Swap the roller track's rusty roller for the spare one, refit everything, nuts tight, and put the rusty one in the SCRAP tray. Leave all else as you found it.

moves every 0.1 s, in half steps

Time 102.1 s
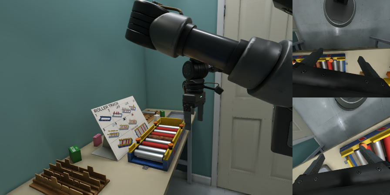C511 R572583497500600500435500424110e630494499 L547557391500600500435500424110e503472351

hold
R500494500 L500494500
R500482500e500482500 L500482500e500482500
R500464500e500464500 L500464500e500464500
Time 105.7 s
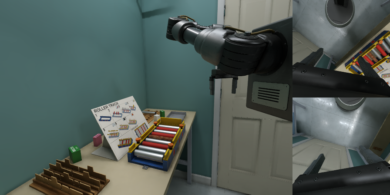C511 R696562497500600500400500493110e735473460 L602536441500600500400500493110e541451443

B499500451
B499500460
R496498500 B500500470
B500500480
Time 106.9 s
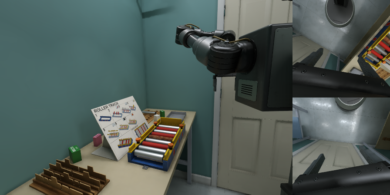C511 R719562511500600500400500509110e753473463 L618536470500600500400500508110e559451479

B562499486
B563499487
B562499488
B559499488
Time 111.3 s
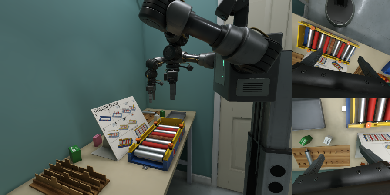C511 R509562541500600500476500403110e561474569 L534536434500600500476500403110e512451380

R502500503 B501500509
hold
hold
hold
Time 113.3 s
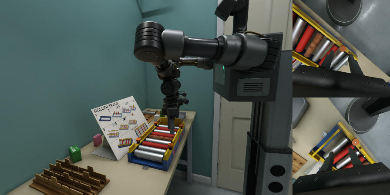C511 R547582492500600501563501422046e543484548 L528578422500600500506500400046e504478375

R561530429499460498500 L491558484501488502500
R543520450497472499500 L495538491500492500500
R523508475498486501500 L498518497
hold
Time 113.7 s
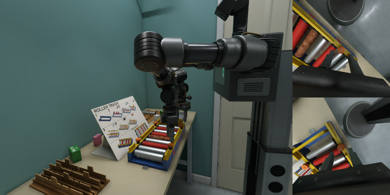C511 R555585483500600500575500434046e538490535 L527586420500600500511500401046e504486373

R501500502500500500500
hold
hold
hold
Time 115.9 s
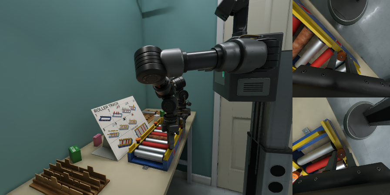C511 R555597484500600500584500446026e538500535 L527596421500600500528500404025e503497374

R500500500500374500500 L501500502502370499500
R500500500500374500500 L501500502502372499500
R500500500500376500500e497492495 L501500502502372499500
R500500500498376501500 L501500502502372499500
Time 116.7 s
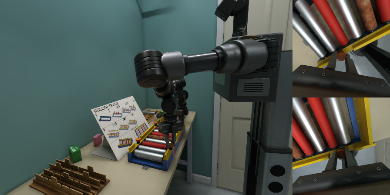C511 R555596484500600500540500592026e538498534 L527596420500600500588500547025e504500372

R500500500498374501500 L499500503501372502500
R500500500498374501500e497490495 L499500503501372502500e501504497
R500500500498376501500 L498500501500372500500
R500500500498374501500 L498500501500370500500
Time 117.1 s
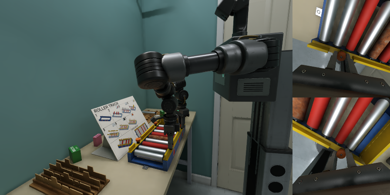C511 R555596484500600500456500590026e537496533 L527596421500600500519500598025e504501371

R500500500498376501500 L498500501500370500500
R500500500498374501500e499492498 L498500501500370500500e500496504
R500500500500374500500 L498500501500370500500e498480513
R500500500500376500500 L498500501500372500500
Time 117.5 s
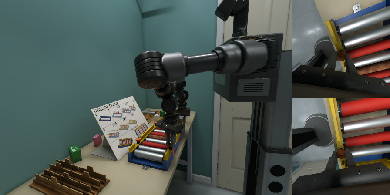C511 R555596484500600500403500524026e537494532 L527596421500600500435500576025e504501371

R500500500500374500500 L498500501500370500500
R500500500500374500500 L498500501500372500500
R500500500500374500500e498490497 L500500500500372500500e501506497
R500500500500374500500 L500500500500372500500
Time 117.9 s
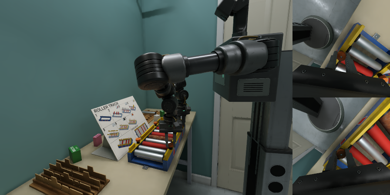C511 R555596484500600500419500441026e537493531 L527596421500600500400500497025e504502371

R500500500500376500500 L500500500500372500500
R500500500500376500500 L500500500500372500500e500502500
R500500500500384500500 L500500500500380500500e497484506
R500500500500422500500 L500500500500420500500
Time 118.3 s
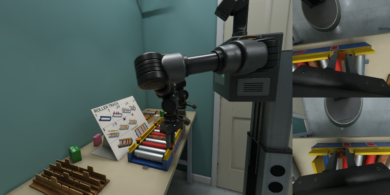C511 R555596484500600500487500401026e537492531 L527596421500600500435500424025e504502371

R500500500500466500500 L500500500500466500500
hold
hold
R500500500500500500510 L500500500500500500511
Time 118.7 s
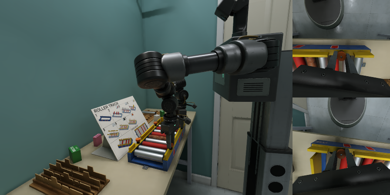C511 R555596484500600500494500400026e537492531 L527596421500600500440500420025e504501371

hold
hold
hold
R500500500500510500500 L500500500500508500500
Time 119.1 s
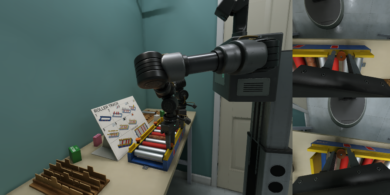C511 R555596484500600500494500400036e537492531 L527596421500600500440500420036e504501371

R500498500500550500500 L500500500500550500500e498492501
R500498500500596500500e500498500 L501500502500596500500
R500500500500622500500 L501500502500622500500
R500500500500628500500 L500498500500628500500
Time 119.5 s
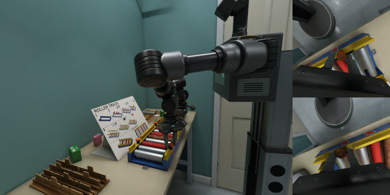C511 R555596484500600500435500424036e537492531 L527596421500600500404500472036e504500372

R500500500500628500500 L499498498500628500500e500488504
R500500500500628500500 L500500500500628500500
R500500500500628500500e500506504 L500500500500628500500
R500500500500628500500 L502500499500630500500
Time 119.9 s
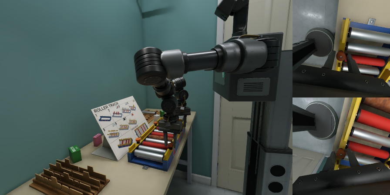C511 R555596484500600500400500503036e537494532 L527596421500600500418500557036e504498373

R500500500500630500500 L502500499500630500500e499490507
R500500500500630500500 L502500499500630500500
R501500502500630500500e500504504 L500500500500630500500
R501500502500630500500 L499498503501630502500
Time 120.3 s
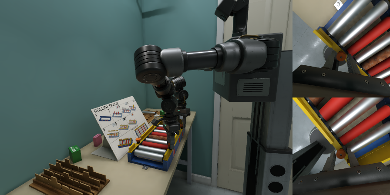C511 R555596484500600500440500580036e537496533 L527596421500600500494500600036e503496374

R500500500500630500500 L500500500501630502500e498484508
R500500500500630500500 L500500500500630500500
R502500499500628500500e499504503 L500500500500628500500
R502500499500628500500 L500500500500628500500
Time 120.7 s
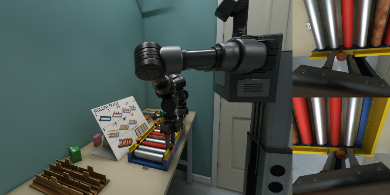C511 R555596484500600500525500597036e538497534 L527596421500600500574500567036e503494375

R500500500500628500500 L500500500500630500500
R500500500499630498500e503504505 L500500500500630500500
R500500500500628500500 L500498500500628500500
R500500500500628500500 L500500500501628502500e499488507
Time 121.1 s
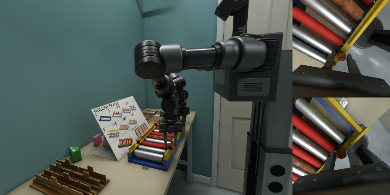C511 R555596484500600500591500542036e538498534 L527596421500600500599500485036e503492376

R500500500500630500500 L500500500500630500500
R500498500500630500500 L500500500500630500500
R502500499499628498500e501502502 L500500500500630500500
R500500500499622498486 L502500499500622500486
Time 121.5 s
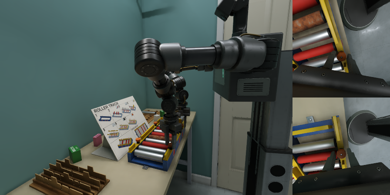C511 R555596484500600500589500455036e538499535 L527596421500600500549500413036e503490378

R500500500500580500500 L500498500500578500500
L500500500500534500500
hold
hold
hold
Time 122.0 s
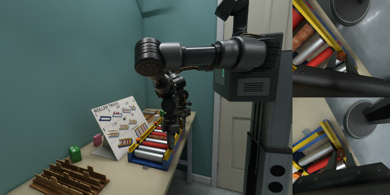C511 R555596484500600500576500435025e538500535 L527596421500600500526500404026e503490378

R498500501500492500500 L501500502500490500500e500496504
R498500501500450500500 L501500502500450500500e500500500
R498500501500404500500 L501500502500404500500
R498500501500378500500 L501500502500378500500e500506496
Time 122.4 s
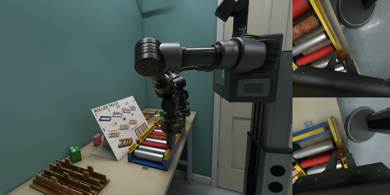C511 R555596484500600500593500462025e538499535 L527596421500600500556500417026e503490378

R498500501500372500500 L501500502500372500500
R498500501500370500500 L501500502500370500500
R498500501500368500500e497488495 L501500502500370500500
R498500501500370500500 L501500502500370500500
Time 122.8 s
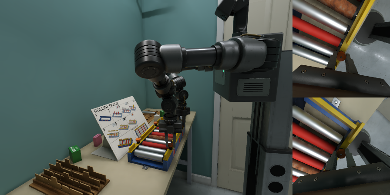C511 R555596484500600500588500547025e538498535 L527596421500600500600500491026e503492377

R498500501501368502500 L501500502500370500500e499508494
R498500501498370501500 L501500502501372502500
R498500501498368501500 L501500502501370502500e500508496
R498500501498372501500 L501500502500370500500
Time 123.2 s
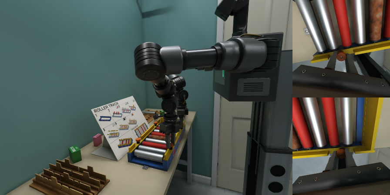C511 R555596484501600500517500599025e538497534 L527596421500600500569500573026e503494375

R498500501499370503500e498488492 L501500502500370500500
R498500501499370503500 L501500502502372499500
R498500501498370501500 L501500502502370499500e502506495
R498500501498370501500 L501500502500370500500
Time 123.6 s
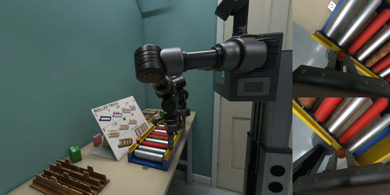C511 R555596484500600500433500575025e537495533 L527596421500600500486500599026e503496374

R497500499498372501500 L501500502500372500500
R497500499498370501500e500490496 L501500502500370500500
R498500501500370500500 L501500502502370499500
R498500501500372500500 L501500502502372499500e502508496
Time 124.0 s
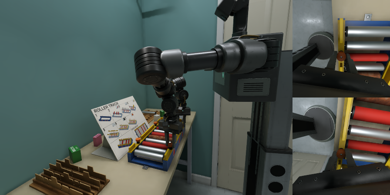C511 R555596484500600500400500495025e537494532 L527596421500600500414500551026e504498373

R498500501500370500500 L501500502500370500500
R500500500500372500500 L501500502500370500500
R500500500500372500500 L501500502500372500500e500506496
R500500500500370500500 L501500502502370499500
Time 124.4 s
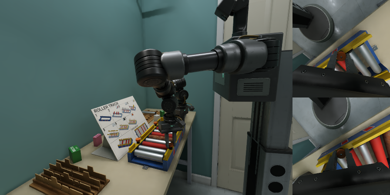C511 R555596484500600500442500419025e537493531 L527596421500600500406500465026e504499372

R500500500500378500500e499492494 L501500502500380500500
R500500500500420500500 L501500502500420500500
hold
hold
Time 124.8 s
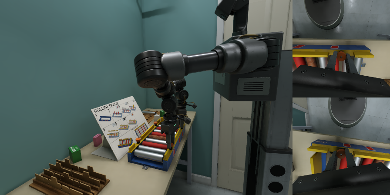C511 R555596484500600500495500400025e537492530 L527596421500600500441500419026e504500372

hold
L500500500500500500500
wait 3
R500500500500500500511 L500500500500500500510
hold
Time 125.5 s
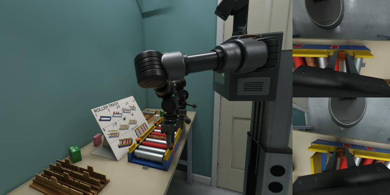C511 R555596484500600500495500400025e537492530 L527596421500600500441500419027e504500372

hold
hold
R500500500500502500500 L500500500500504500500
R500498500500540500500 L500500500500540500500
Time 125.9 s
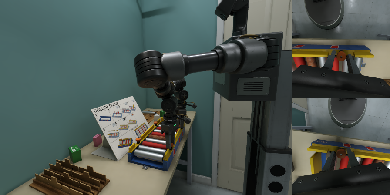C511 R555596484500600500493500400036e537492530 L527596421500600500439500421036e504500372

R500498500500588500500 L500500500500588500500
R500500500500620500500 L500498500500620500500e499492503
R500502500500628500500 L501498502500630500500
R501500502500628500500e501506506 L501500502500628500500e498490505
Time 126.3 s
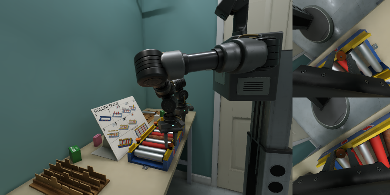C511 R555596484500600500423500436036e537493531 L527596421500600500401500489036e504499372

R500500500500628500500 L500500500500628500500
R500498500500630500500 L500500500500630500500e498488504
R502500499500630500500 L500500500500630500500
R500500500500630500500e500502504 L500500500500630500500
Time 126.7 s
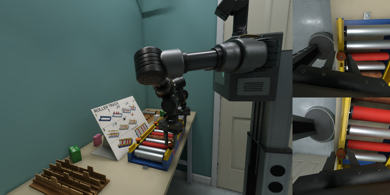C511 R555596484500600500402500520036e537495533 L527596421500600500429500571036e504497373

R500500500500628500500 L500498500500628500500
R500500500500630500500 L500500500500630500500e498488505
R503500501500630500500 L500500500500630500500
R500500500500628500500 L500500500500628500500
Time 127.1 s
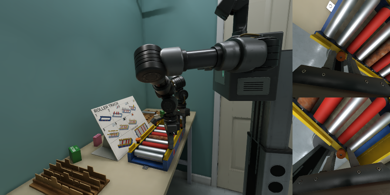C511 R555596484500600499454501589036e538496534 L527596421500600500511500599036e503495374

R500500500500630500500e500504500 L500500500500630500500e501490506
R500500500502628499500 L500500500500630500500
R500500500502630499500 L500498500500630500500
R500500500500628500500 L502500499500628500500e496488505
